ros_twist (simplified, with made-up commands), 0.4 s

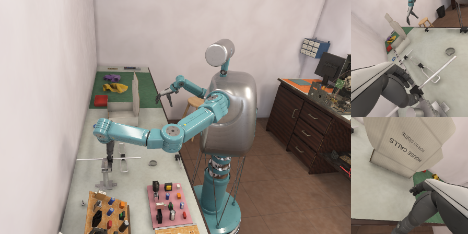R 492 -282 103, 0 0 -100, 100 0 0, 96, tips 15 -12 123, 21 106 124, 4 106 125. L 515 477 154, -3 5 -100, -44 90 6, 28, tips 15 -25 124, 21 -68 125, 4 -69 125. Base. Camera 22 1313 886, 20 -86 -47, -96 -27 9

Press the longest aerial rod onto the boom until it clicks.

right_twist: {linear: {x: 0.000, y: 0.000, z: 0.000}, angular: {x: 0.00, y: 0.00, z: 0.00}}
right_gripper: {position: 0.096}
right_thumb: {thumb_x: 0.000, thumb_y: 0.000, thumb_z: 0.000}
right_index: {index_x: 0.000, index_y: 0.000, index_z: 0.000}
right_middle: {middle_x: 0.000, middle_y: 0.000, middle_z: 0.000}
left_twist: {linear: {x: 0.001, y: 0.000, z: 0.010}, angular: {x: -0.11, y: -0.07, z: 0.00}}
left_gripper: {position: 0.029}
left_thumb: {thumb_x: 0.000, thumb_y: 0.000, thumb_z: 0.000}
left_index: {index_x: 0.000, index_y: 0.000, index_z: 0.000}
left_middle: {middle_x: 0.002, middle_y: -0.003, middle_z: 0.000}
cmd_vel: {linear: {x: 0.000, y: 0.000}, angular: {z: 0.000}}
